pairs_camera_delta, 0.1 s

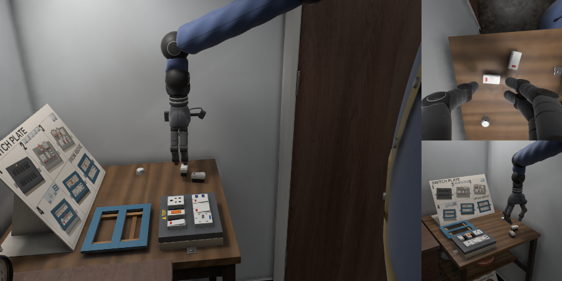R -98 47 1193, 2 92 38, -3 39 -92, 53, tips 0 -39 177, 15 37 178, -15 37 178. Base. Camera 567, -3 -93 -38

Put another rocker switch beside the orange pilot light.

position x=+5 y=+21 z=+10 rotation rx=+0.3 ry=+0.4 rz=+0.0 grip=+1 thumb thumb_x=+0 thumb_y=-1 thumb_z=+0 index index_x=+0 index_y=+0 index_z=+0 middle middle_x=+0 middle_y=+0 middle_z=+0 | base forward=+0 left=+0 turn_left=+0.0
